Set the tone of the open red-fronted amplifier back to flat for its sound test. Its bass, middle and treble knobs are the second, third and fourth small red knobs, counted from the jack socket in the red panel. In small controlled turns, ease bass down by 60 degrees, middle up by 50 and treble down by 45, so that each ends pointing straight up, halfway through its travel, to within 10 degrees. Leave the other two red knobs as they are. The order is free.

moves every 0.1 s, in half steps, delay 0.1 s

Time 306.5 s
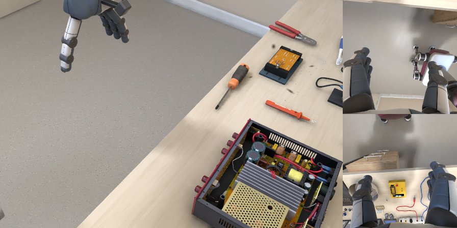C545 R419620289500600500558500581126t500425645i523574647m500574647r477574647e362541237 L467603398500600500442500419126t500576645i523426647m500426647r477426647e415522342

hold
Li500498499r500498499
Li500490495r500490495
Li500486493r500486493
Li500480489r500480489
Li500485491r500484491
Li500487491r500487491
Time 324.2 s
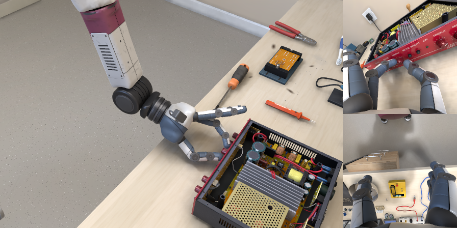C545 R419620289500600500558500581126t500425645i523574647m500574647r477574647e362541237 L537647368586530459449557435013t500516645i523402633m500486647r477397629e457556400

Lt500492497i500497497m500514494r500502502
Lt500482491i500499500m500527485r500506505
L500500500506498501500t500474486i500503502m500536476
L500500498516494499500i500505504r500506505
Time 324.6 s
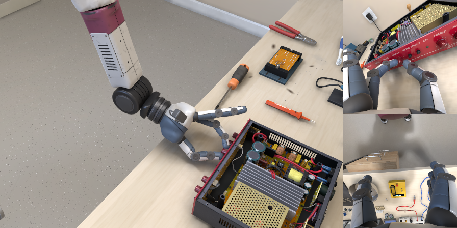C545 R419620289500600500558500581126t500425645i523574647m500574647r477574647e362541237 L537646368586531460450558436008t500515645i523403634m500489646r477402633e457555399

L498498498524490498500i500506505m500536477r500506505e501478437
L498498498530488497500t500475487i500507505r500506505
L497498496534486498500r500507505
L497500496536484496500
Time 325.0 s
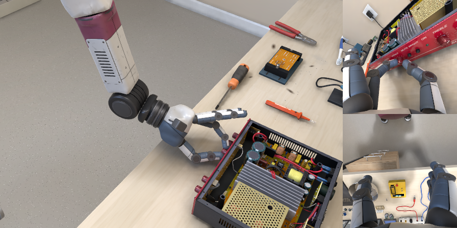C545 R419620289500600500558500581126t500425645i523574647m500574647r477574647e362541237 L537646368590535474456571445008t500514644i523410639m500489646r477408638e457551385

L497500496536482496500i500504502
L497500496533482494500i500504502r500503502
L497500496531482494500
L497500496528484495500i500505502r500503502
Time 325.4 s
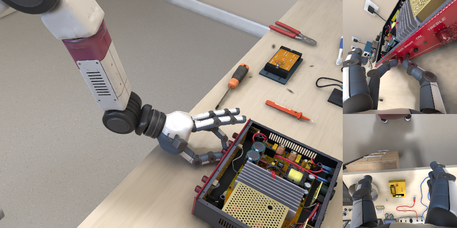C545 R419620289500600500558500581126t500425645i523574647m500574647r477574647e362541237 L537646367593535494466584459008t500514644i523415642m500489646r477412641e455552365

L498500498520488496500t500487495i500501501m500520491r500501500
L498500500510494498500t500501500i500498499m500501500r500498499
Lt500502500m500499500
Lt500503500m500498500r500498499
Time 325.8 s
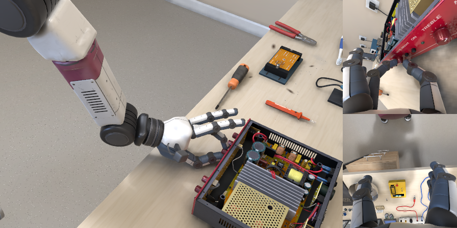C545 R419620289500600500558500581126t500425645i523574647m500574647r477574647e362541237 L537646367594534502469588465012t500516645i523415642m500487647r477411640e453553358

L500500500494502501500m500498499
L500500500486508503500
L500500502479512506500m500499499
L501500504475516507500i500499499m500498500r500499499
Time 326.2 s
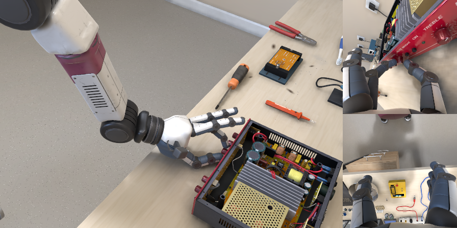C545 R419620289500600500558500581126t500425645i523574647m500574647r477574647e362541237 L537646367593535495466584459015t500518645i523414641m500485646r477411640e455551364

L501498504472516505500i500498499r500498499
L501500504470516505500i500494496r500496497
L501500504470514503500i500490493r500493495
L501500504470514503500t500501500i500489492r500489491
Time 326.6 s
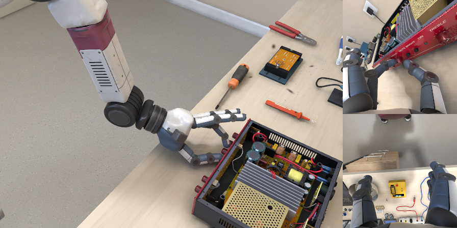C545 R419620289500600500558500581126t500425645i523574647m500574647r477574647e362541237 L537646368591536477458573447016t500518645i523409638m500484646r477409639e456551382

L501500504472514503500t500496500i500488491m500504500r500488491
L501500504474512503500
L500500502480508502500m500504500
Lt500501500m500501500
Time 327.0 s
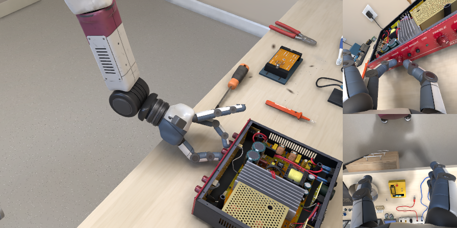C545 R419620289500600500558500581126t500425645i523574647m500574647r477574647e362541237 L537646368587533464452562438012t500516645i523398629m500486647r477398630e457554395

Lt500491496i500501501m500513494r500501500
Lt500482492i500504504m500527486r500503503
Lt500474487i500507506m500536478r500506505
Lt500476487i500507506m500534479r500507505
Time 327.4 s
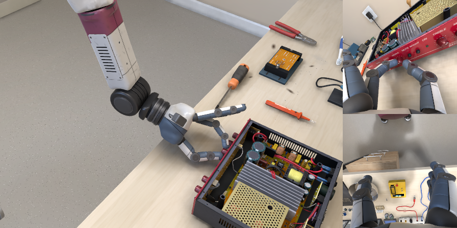C545 R419620289500600500558500581126t500425645i523574647m500574647r477574647e362541237 L537646368587532463451561438008t500514644i523401632m500488645r477402633e457554396

Lt500476487i500506505m500534479r500507505
Li500507505r500507505
Li500506504r500507504
Li500505503r500507504
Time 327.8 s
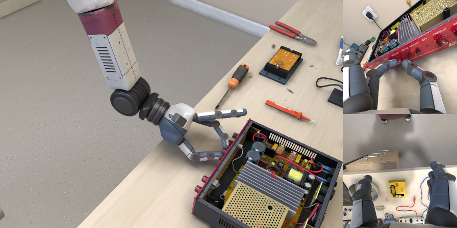C545 R419620289500600500558500581126t500425645i523574647m500574647r477574647e362541237 L537646368587532463451561438008t500514644i523409638m500488645r477410639e457554396

L500500500510498498500i500505503r500505503
L500498500520492498500i500506503r500506503
L500498498528488497500
L499498496532486496500i500505503
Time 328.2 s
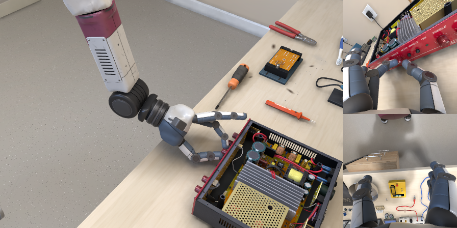C545 R419620289500600500558500581126t500425645i523574647m500574647r477574647e362541237 L537646368589535472455569443008t500514644i523415642m500488645r477418643e457552388

L499498496534484496500i500505503r500504502
L499500496534482496500
L499500496531484494500
L500500498526486495500t500482491i500501500m500527485
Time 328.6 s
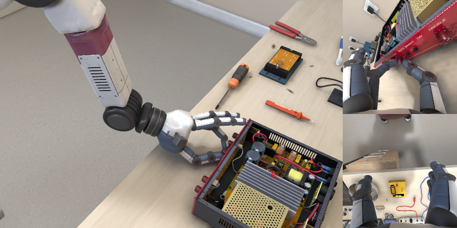C545 R419620289500600500558500581126t500425645i523574647m500574647r477574647e362541237 L537646367593536491464582456008t500514644i523420645m500488645r477421645e455551369

L500500500516492497500t500494497i500499499m500510496r500499500
L500500500506496499500t500501500m500499500r500499499
Lt500502500m500498500
L500500500498500500500t500502500i500499500m500498500
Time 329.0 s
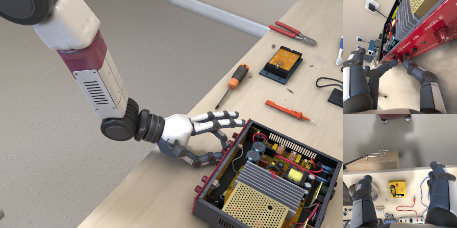C545 R419620289500600500558500581126t500425645i523574647m500574647r477574647e362541237 L537646367594535497467586461012t500516644i523419644m500487646r477421645e454552363

L500500502490506502500
L500500502481510506500r500499500
L501500504475514507500
L500500502474514505500t500497501i500479485m500502501r500477485
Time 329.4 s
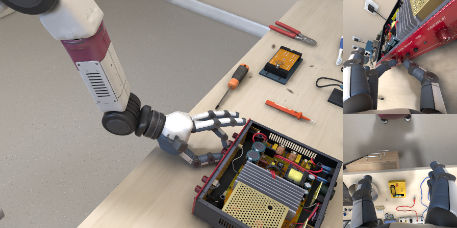C545 R419620289500600500558500581126t500425645i523574647m500574647r477574647e362541237 L537646367592537487462580453014t500517644i523418644m500486646r477420644e456550373

L501500504474514503500t500496501m500503501
L500500502476512502500
L500500502484508503500t500496499i500493494m500506498
Lt500486494i500502502m500520490r500502502
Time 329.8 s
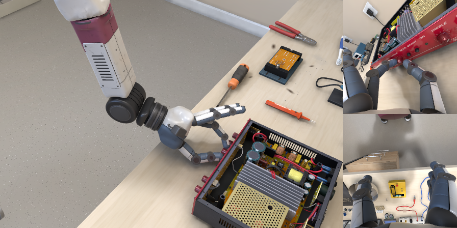C545 R419620289500600500558500581126t500425645i523574647m500574647r477574647e362541237 L537646368590536474456571445012t500516646i523398630m500487647r477398630e457551386

Lt500478488i500506505m500533480r500506505
Lt500475486m500536477
Lt500475486i500506505r500506505
Li500506505m500536478r500506505
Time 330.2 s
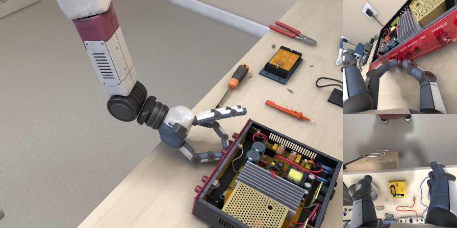C545 R419620289500600500558500581126t500425645i523574647m500574647r477574647e362541237 L537647368590536474456571445008t500514645i523404635m500488646r477404635e457551386

L498498500i500507505r500507505
hold
hold
L498498500508496499500i500504502r500504502
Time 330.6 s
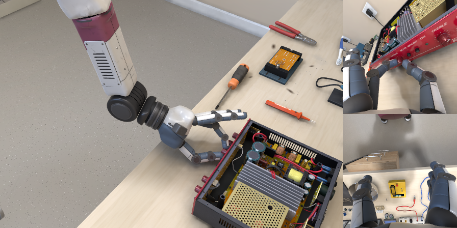C545 R419620289500600500558500581126t500425645i523574647m500574647r477574647e362541237 L537647368590536474456571445008t500514645i523411640m500488646r477411640e457551386

L498498498516492497500i500505503r500504502
L498498498522490496500i500505503r500504502
L498498498524488496500i500505503r500505503
L498498498524488496500e492500424
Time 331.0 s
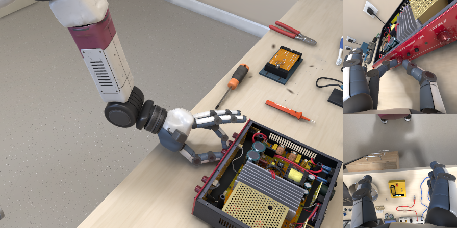C545 R419620289500600500558500581126t500425645i523574647m500574647r477574647e362541237 L537647367592536485461579452008t500514644i523416643m500489646r477415642e456551375

L498498498522490496500
L498498498512492498500
L498498500504496499500
hold
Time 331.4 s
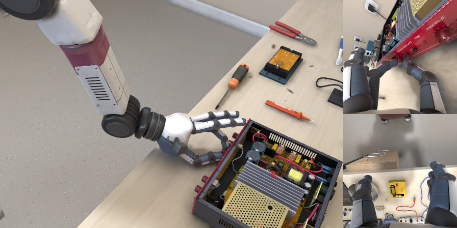C545 R419620289500600500558500581126t500425645i523574647m500574647r477574647e362541237 L537646367593535493465584458008t500514644i523418644m500489646r477418644e455551366

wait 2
Lt500487494m500519491
L498498500502500502500t500501500m500501500
Lt500501500m500499500
Lt500502500m500497500
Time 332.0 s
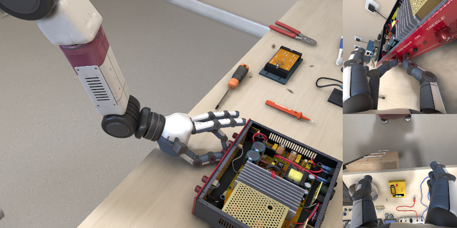C545 R419620289500600500558500581126t500425645i523574647m500574647r477574647e362541237 L537646367593536494465584458011t500516645i523418644m500488646r477418644e455551366

L494500503t500502500
L487500506
L476500504m500499500
L469500498504498499500t500503500i500492495m500496500r500491495
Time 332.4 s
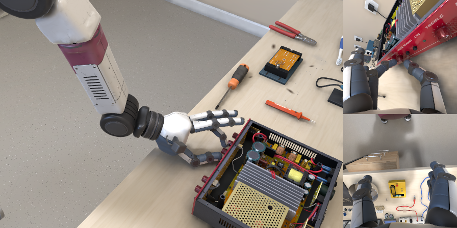C545 R419620289500600500558500581126t500425645i523574647m500574647r477574647e362541237 L535646368593536494465584459015t500518645i523418644m500485646r477418644e454550366

L466500480506496499500i500486491m500495500r500486491
L467500463506496499500t500503500i500485489r500486490
L467498453504496497500i500489492r500492494
L466500449506498497500i500491493r500493495
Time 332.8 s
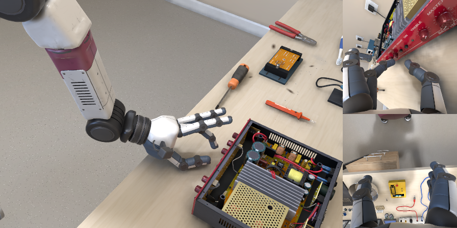C545 R419620289500600500558500581126t500425645i523574647m500574647r477574647e362541237 L528646363593536497466586461022t500521645i523405635m500481646r477408638e451549358

L468500449506498499500r500495496
L475500452506496499500r500496497
L485498462506496499500i500499499r500494495
L493500473
